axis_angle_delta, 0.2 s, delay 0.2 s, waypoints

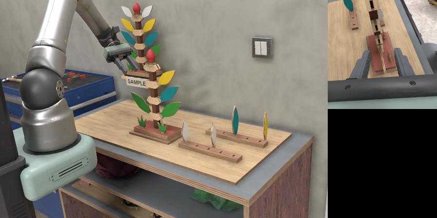R 521 150 264, -13 -77 -62, -99 17 0, 42. Base. Camera -467 -902 593, 70 63 -33, 65 -76 -8

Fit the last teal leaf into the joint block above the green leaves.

position: 0.9 -4.7 8.3; rotation: 0.42 -0.12 -0.90 13.1
base: 0.0 0.0 0.0
